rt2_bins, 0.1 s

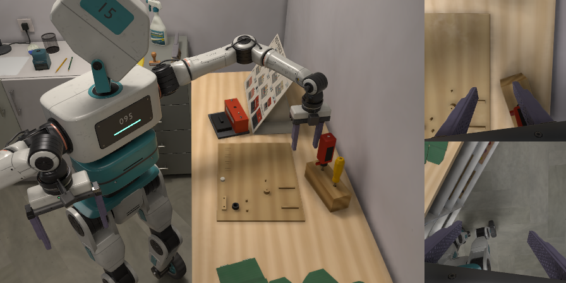R 330 -310 301, 0 0 -100, -36 -93 0, 128. L 482 504 142, -1 -1 -100, 64 77 -1, 68. Base. Camera 1006 -524 1094, -53 55 -64, 74 68 -3

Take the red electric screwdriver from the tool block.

0 128 128 128 128 128 128 0 135 134 126 127 128 139 120 128 128 128
